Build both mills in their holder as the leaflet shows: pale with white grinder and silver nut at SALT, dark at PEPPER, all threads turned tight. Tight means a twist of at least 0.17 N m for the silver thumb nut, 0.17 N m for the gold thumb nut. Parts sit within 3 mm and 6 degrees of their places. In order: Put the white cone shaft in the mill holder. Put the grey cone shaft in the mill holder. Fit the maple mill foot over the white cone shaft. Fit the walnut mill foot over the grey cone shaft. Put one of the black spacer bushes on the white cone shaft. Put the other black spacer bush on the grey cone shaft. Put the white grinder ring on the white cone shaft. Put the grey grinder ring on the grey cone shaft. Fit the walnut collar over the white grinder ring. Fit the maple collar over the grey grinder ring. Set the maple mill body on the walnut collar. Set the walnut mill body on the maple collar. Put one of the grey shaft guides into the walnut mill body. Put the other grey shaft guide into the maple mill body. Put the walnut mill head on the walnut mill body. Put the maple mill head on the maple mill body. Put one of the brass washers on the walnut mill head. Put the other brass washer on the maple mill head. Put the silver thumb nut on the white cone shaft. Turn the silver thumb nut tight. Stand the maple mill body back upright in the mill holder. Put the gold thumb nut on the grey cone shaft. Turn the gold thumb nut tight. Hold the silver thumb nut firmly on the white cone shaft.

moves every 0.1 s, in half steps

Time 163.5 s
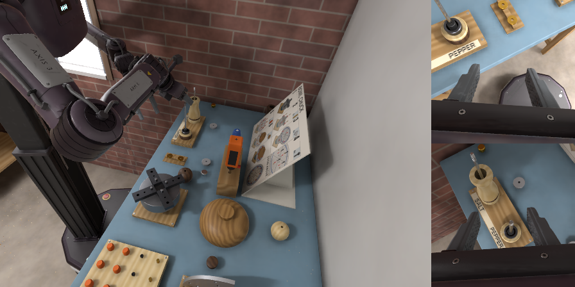C542 R480619441542576550577500436061e450565328 L447638442545578457431500428061e350567508

R486514400506530495500e466472417 L554460557500464500500
R486520400504530495500e465470426 L553460558500464500500
R487520401504528495500e465470436 L553460558500464500500
R488520403505528494497e466474446 L551462559500464500500
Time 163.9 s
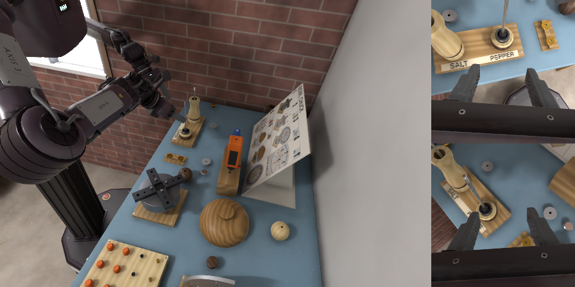C542 R477623419555572542561500421061e442559311 L459629455555578471453499412061e350567507

R485522403504530495497e467480457 L551460559502464499500
R484522401504530495500 L551460559503462500500
R486520400502530493500 L552460561500462500500
R487520401502530493500 L549460560500464500500
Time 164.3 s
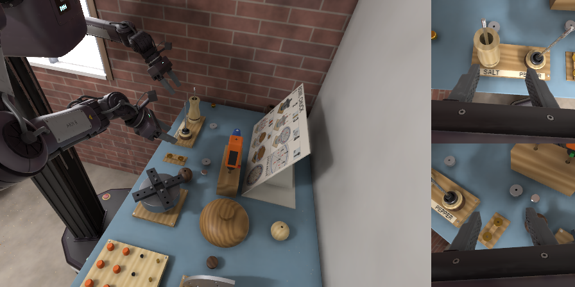C542 R474628397565569530541500409058e434555302 L471621469560579488480500402061e353572504

R489516417502524493500 L549460560500464500500
R492512441501518494500 L549460560500464500500
R494508466500512497500e495500496 L543464555501468502500
R497504487 L533472543501476502500
